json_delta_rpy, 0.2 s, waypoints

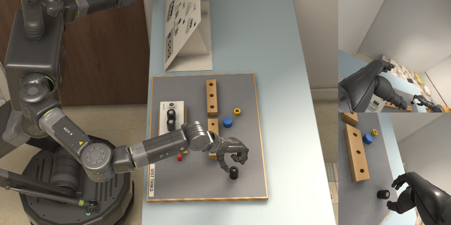R 689 -392 84, 21 -29 -93, 82 57 0, 41, tips 15 19 125, 23 75 126, 6 75 125, -9 40 66, -22 39 59. L 573 213 415, 20 -95 -24, -97 -22 5, 96, tips 15 12 123, 21 -106 124, 4 -106 125, -13 -107 122, -28 -104 102. Base. Camera 558 -1422 1637, -4 63 -77, 100 -2 -7

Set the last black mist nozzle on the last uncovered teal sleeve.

{"right": {"position": {"x": -0.7, "y": -0.8, "z": -0.1}, "rotation": {"roll": -0.1, "pitch": -0.1, "yaw": -0.1}, "grip": 0.42, "thumb": {"thumb_x": 0.1, "thumb_y": 0.6, "thumb_z": -0.2}, "index": {"index_x": 0.0, "index_y": 0.2, "index_z": 0.0}, "middle": {"middle_x": 0.0, "middle_y": 0.1, "middle_z": 0.0}, "ring": {"ring_x": 0.0, "ring_y": 0.1, "ring_z": -0.4}, "little": {"little_x": 0.1, "little_y": 0.0, "little_z": -0.3}}, "left": {"position": {"x": 0.1, "y": 0.4, "z": -0.1}}}
